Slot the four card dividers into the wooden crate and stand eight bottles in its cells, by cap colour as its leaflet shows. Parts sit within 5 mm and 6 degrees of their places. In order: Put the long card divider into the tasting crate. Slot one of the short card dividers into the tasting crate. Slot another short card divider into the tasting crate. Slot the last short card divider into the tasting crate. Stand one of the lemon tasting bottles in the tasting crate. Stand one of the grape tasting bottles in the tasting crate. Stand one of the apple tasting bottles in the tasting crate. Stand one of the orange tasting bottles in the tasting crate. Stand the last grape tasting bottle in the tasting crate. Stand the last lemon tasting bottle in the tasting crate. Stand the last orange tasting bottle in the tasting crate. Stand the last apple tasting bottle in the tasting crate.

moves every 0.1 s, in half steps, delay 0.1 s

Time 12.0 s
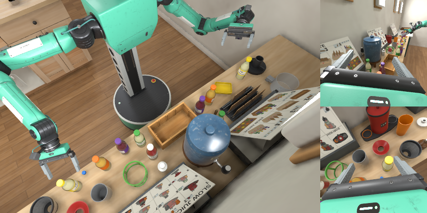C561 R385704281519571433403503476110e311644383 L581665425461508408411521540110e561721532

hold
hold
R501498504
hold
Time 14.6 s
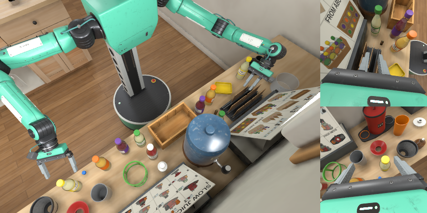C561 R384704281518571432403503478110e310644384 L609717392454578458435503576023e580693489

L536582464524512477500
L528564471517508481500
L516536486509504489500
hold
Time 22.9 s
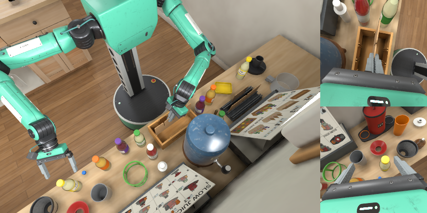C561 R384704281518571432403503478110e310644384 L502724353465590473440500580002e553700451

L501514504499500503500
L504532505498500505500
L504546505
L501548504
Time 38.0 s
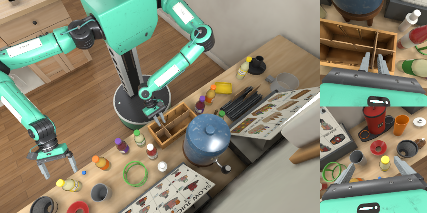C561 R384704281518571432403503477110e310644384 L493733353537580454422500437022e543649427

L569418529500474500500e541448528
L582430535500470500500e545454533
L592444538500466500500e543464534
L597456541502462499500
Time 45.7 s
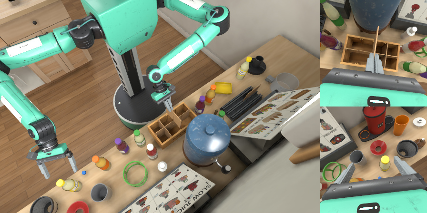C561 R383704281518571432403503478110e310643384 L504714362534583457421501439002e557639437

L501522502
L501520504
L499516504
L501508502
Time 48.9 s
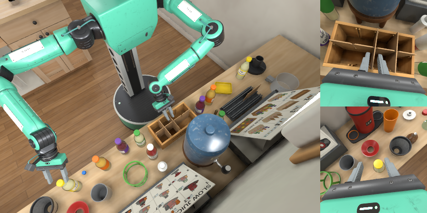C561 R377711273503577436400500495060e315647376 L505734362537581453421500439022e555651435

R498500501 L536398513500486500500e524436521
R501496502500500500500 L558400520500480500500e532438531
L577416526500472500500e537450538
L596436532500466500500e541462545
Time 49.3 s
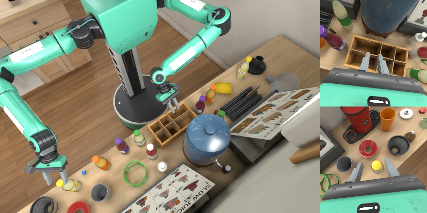C561 R377712272502577437400500497060e316648376 L515714366542581459430500428022e562639441

L606454537500462500500e542476547
R499496504 L611470538500460500500e542484549
L611484538500460500500
L611496540500458500500
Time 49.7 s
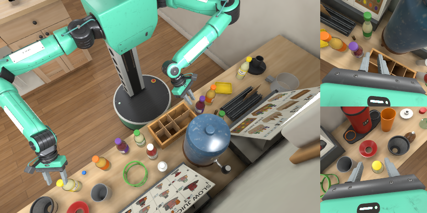C561 R377712273502577437400500497060e315647376 L537707374552581472452500412022e571635452

L611504540500458500500
R501498502 L609510540502460499500
L609514540501460497500e525510536
L609518540499460498500e523508534
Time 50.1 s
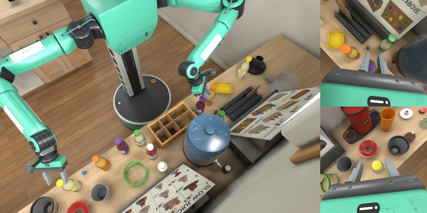C561 R377712272502577437400500496060e316648376 L560709382558581489480500402022e578637461

L609522540500460500500
L607526541500460500500
L607528541500460500500
L607532541500460500500
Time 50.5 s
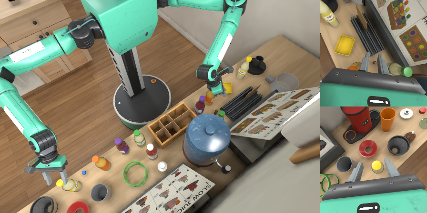C561 R377712272502577437400500497060e315648376 L583715390558581506509500400022e582641469

L606534542500460500500
L606536542499460498500e507524514
Re503502497 L603536540499460498500
L604534538499460498500
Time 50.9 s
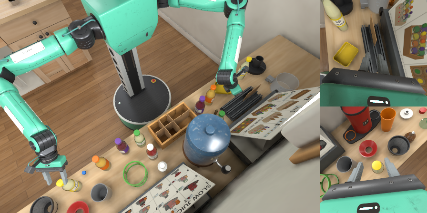C561 R377712272502577437400500496060e315649376 L605723398554581522538500407022e584646472

L600532537500462500500
L586534536500466500500
L567524528500474500500
L538512517499486498500
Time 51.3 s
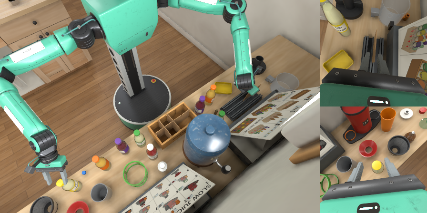C561 R377712272502577437400500496060e315648376 L623729405547581535559501419022e584652471

hold
L501498502
hold
L501502502
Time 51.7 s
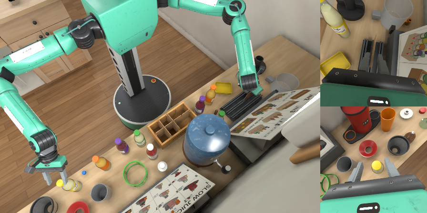C561 R377712272502577437400500497060e315648376 L624730405547581536561500421022e584653471

L500520500
L500538500498500501496
L498546501
L499540504
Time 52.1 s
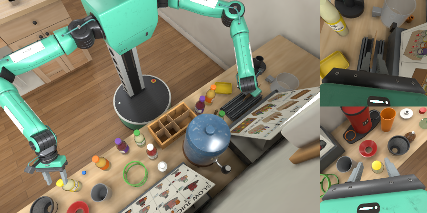C561 R377712272502577437400500497060e315648376 L624736405546581536561500421018e583657470

L499524504
hold
hold
L501498502500500500482
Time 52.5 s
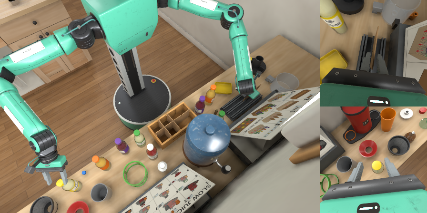C561 R377712272502577437400500496060e315648376 L624740405547581535561500421018e583658469

hold
hold
hold
L499496503
L499474503
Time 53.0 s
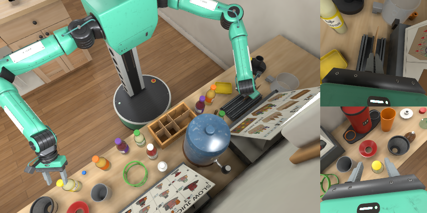C561 R377712272502577437400500497060e315648376 L624740405547581536561500421002e583658469

L501448504
L501420504
L499404503
L484394497500506500500
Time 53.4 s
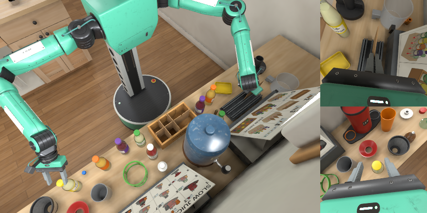C561 R377712272502577437400500496060e315648376 L624725405547581535560500420002e585651473

L468396492500514500500
L446408485501524502500
L427422479501530502500
L413436475501536502500
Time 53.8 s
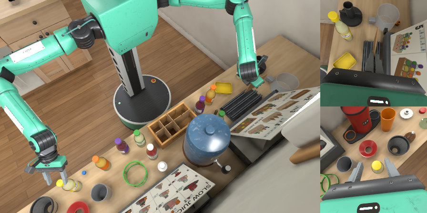C561 R377712272502577437400500497060e315648376 L614706401551581527547500412002e586640477

L409448475500538500500e495464498
L408458473500540500500e492464494
L408466473501540502500
L406472473501540502500
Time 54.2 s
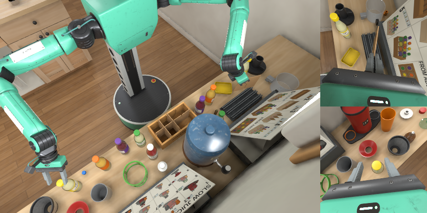C561 R377712272502577437400500497060e316648376 L595697395557581512520500402002e585632477

L406472473499540503500
L406476473499540503500
L406478473501538502500
L406480473501538502500
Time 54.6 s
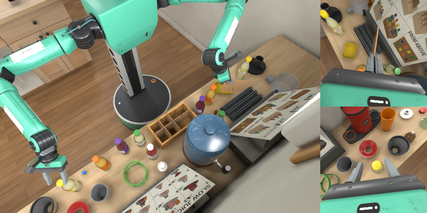C561 R377712272502577437400500497060e316648376 L575692389557582495492500400002e583629473

L404480472501540502500e481482469
L404484474501540502500e481482469
L404488474501540502500e480488467
L404492474499540503500e480496467
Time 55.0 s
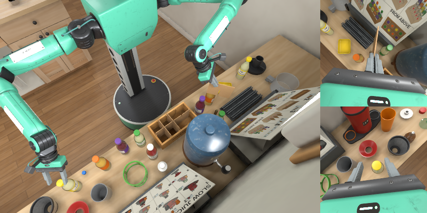C561 R377712272502577437400500497060e316647376 L555689383553582480464501407002e579626467

L402496475499540503500e476498462
L402504475501540502500e475502460
L402514475501540502500e474508456
L402532475499540503500e473518454
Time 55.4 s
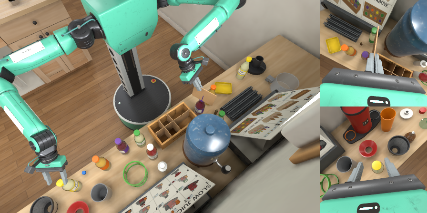C561 R377712272502577437400500497060e316648376 L535690376545583466439501421002e574626459

L407548477499538503500
L423572485501532502500
L443584488500524500500
L466584495500514500500
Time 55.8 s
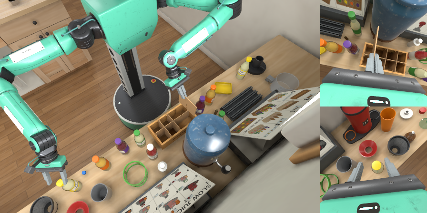C561 R377712272502577437400500497060e316648376 L519703372535583457423501437002e569634450

L483568500e491542480
L495538504498502501500e497520492
hold
L501498504
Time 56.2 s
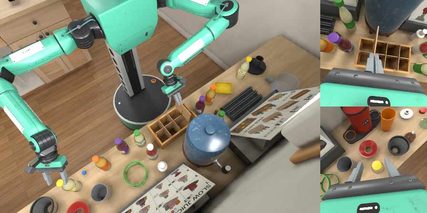C561 R377712272502577437400500496060e316647376 L517713371534583456421500439002e568639448

hold
L501500502
L501502502
L501508502
L501518502
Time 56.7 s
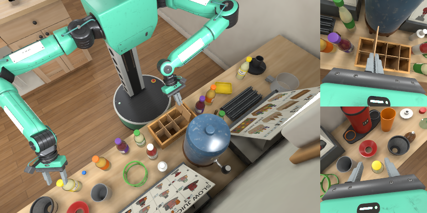C561 R377712272502577437400500497060e316647376 L517713371534583456421500439002e568639448

L499524503
L499522503
L501516502
L503508501
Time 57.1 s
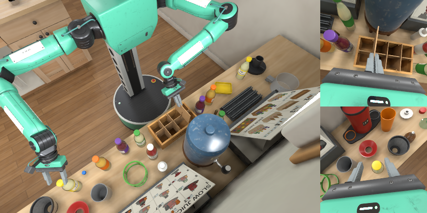C561 R377712272502577437400500497060e316647376 L516718371534583456421500439002e568643447

L503504501
L503504501
L501508502
L499510504
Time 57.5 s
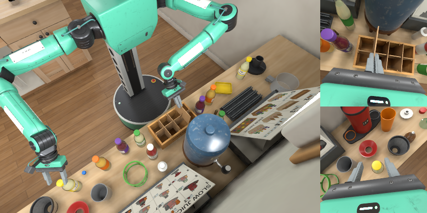C561 R377712272502577437400500496060e316647376 L517720371534583456421500439002e568644447

L498512505497500499500
hold
hold
hold
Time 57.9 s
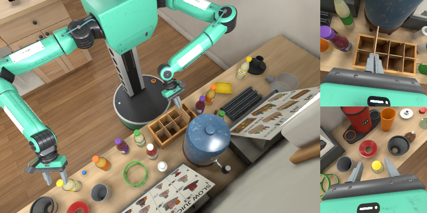C561 R377712272502577437400500497060e316647376 L517722371534582455421500439002e568645447

L499514504497500499500
L498532507494500496500e490518489
L498548507
L499550504
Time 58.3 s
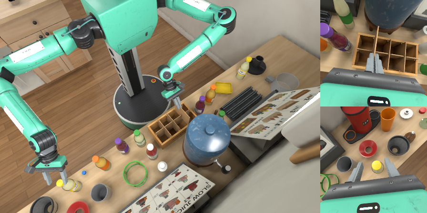C561 R377712272502577437400500497060e315648376 L516727372536581453421500439002e567648445

L501552502
L501550504
L499538504
L499524503
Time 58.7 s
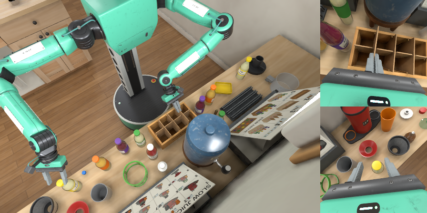C561 R377712272502577437400500497060e315648376 L517737372536581453421500439002e566655445

L499512503
hold
hold
hold
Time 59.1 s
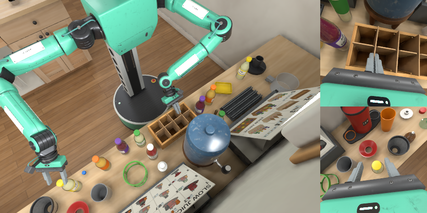C561 R377712272502577437400500497060e315648376 L516740372536581453421500439002e566657444

R496518499500502500495 L501500502500500500520
R490538495500502500486 Le497496497
R492546496
R496540499500500500494 L501492502
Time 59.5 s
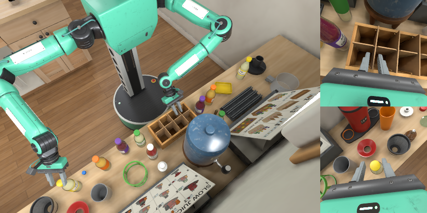C561 R376718271502577437400500497046e317648374 L516740371536581453421500439022e565656444

R499526504 L502472506
R499506504498500501460 L507442508500502500500
R499496504e501504497 L515418518500504500500e523442524
R499496504500500500500e501506497 L525406529500506500500e533430539
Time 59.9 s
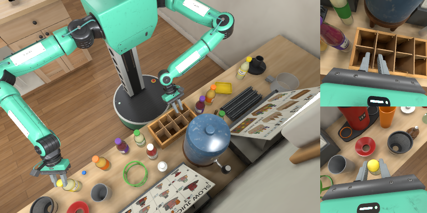C561 R376722271502577436400500497030e317649374 L518730373535581453420500440022e568649447

L539406544497510499500e547430562
L551416556497514499520e557438584
R501496504 L562428568499518498500e561446604
R501492504 L567442572499518498523e559456615
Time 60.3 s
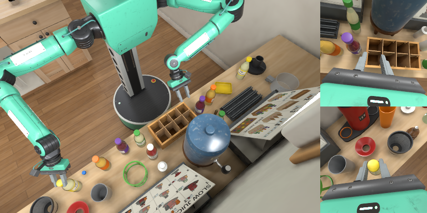C561 R376722271502577436400500497030e317649374 L527712384531580449414500448042e579636464

R501476502 L569454578500518500500e555468629
R501452502 L570462579500520500500e548478638
R501422504 L571468581499520498500e543486648
R502398506 L570472579497520499500e528490647
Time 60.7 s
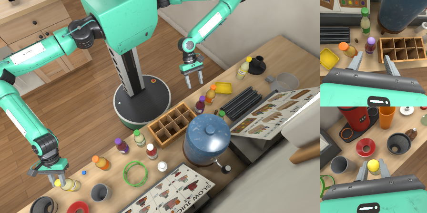C561 R376714271501578437400500497030e316648375 L541704399524579444408500461060e589631493

R509386507497498499500 L557478567497516499500
R517384511497496499500 L543482551500512500500
R531390517497494499500 L524490528500506500500
R542396523498492501500
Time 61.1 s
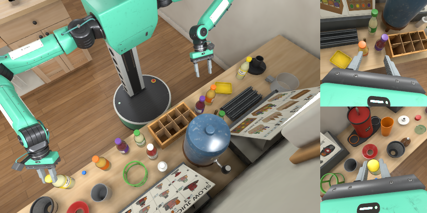C561 R379692274503578437400500495030e314646377 L550701410519579441405500470060e592631514

R557406531498490501500
R570414537497488499500
R582424546497486499500
R587434550499486498500
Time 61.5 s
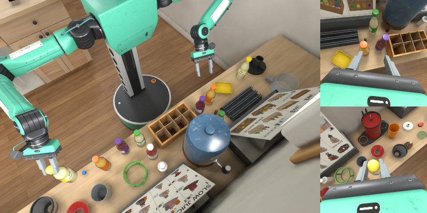C561 R392675281508578438401500487030e317647374 L551701410519579441405500470060e592631514

R592448553499484498500
R597458553497484499500
R598466557498484501500
R601472558500482500500e546506455 Le499500496
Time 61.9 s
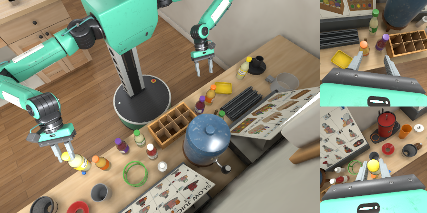C561 R411666291515578439403500476030e324650366 L551701410519579441405500470060e592631514

R601476558499482498500
R601478558497482499500
R599488559500482500500
R601492558500482500500
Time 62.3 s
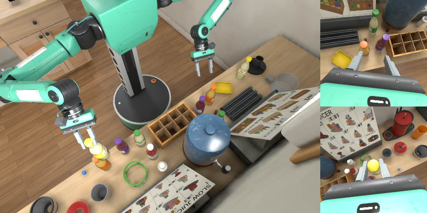C561 R432663303523578441407500464030e334651357 L551701410519579441405500469060e592631514

R601494558500484500500
R601496560500484500500
R601498558499482498500
R599500559499482498500e577506460
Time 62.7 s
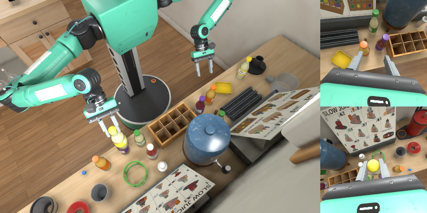C561 R454663314530578445412500453030e350653347 L551701410519579441405500469060e592631514

R599500559500482500500e586504462
R599502561500482500500e589504465
R599506559500482500500e593504470
R597510559500482500500e591504475
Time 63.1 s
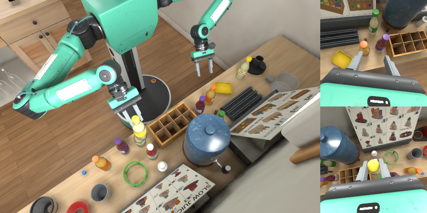C561 R474665326537578449419500442030e368653340 L551701410519579441405500469060e592630514

R596516558500484500500 L499498503
R594522558500484500500
R591534555500484500500
R586544553500484500500
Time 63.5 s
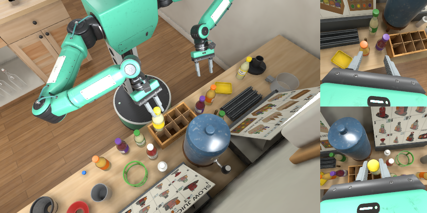C561 R495670337542578454426500433030e387656336 L551701410519579441405500469060e592630514

R573562546500486500500
R557574537500490500500
R534574524500494500500
R513562512502496499500
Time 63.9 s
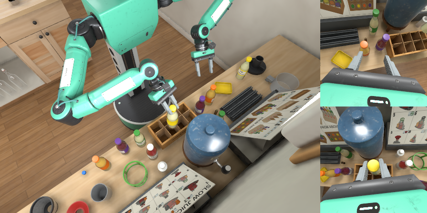C561 R508685345545578457431500427030e398664337 L551701410519579441405500469060e592630514

R499536504e494516502
R496510501e498502501
Re502496499
hold
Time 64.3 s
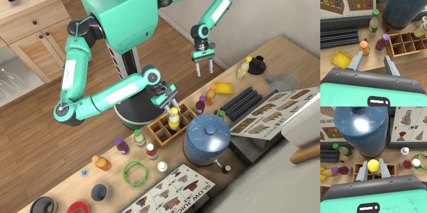C561 R508690345546578458432500427030e397666337 L551701410519579441405500470060e592630514

hold
R492502501498500501500
R487508498
R487514500
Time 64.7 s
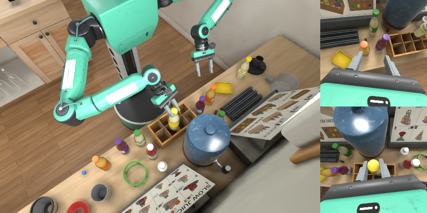C561 R507691345545578457432500427030e396666337 L551701410519579441405500470060e592630514

R494516500
R498522501
R498530501
R497546503
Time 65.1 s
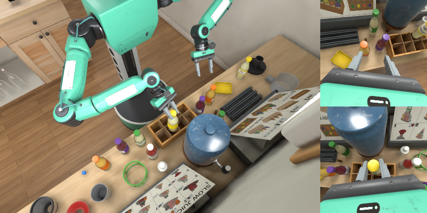C561 R507697344546578457432500427030e395669338 L551701410519579441405500470060e592630514

R497560503
R497572503
R496572501e494532508
R497560503e496522506
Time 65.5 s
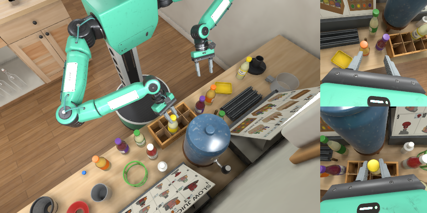C561 R507711345546578457432500427030e393676339 L551701410519579441405500470060e592631514

R497542503
R497528503
R499520503
R498508501
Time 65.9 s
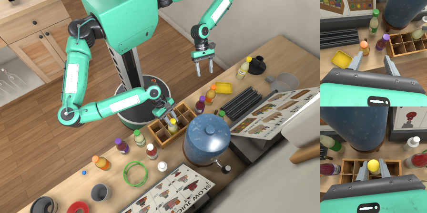C561 R507719345545578457432500427030e393679340 L551701410519579441405500470060e592630514

hold
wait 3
R496498501
hold
hold
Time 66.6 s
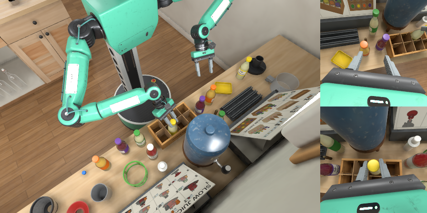C561 R507720344546578458432500427030e392680340 L551701410519579441405500469060e592630514

hold
R498500501501500502512 L495500474500502500500
L490504446500504500500
L486508418500506500500e493494413
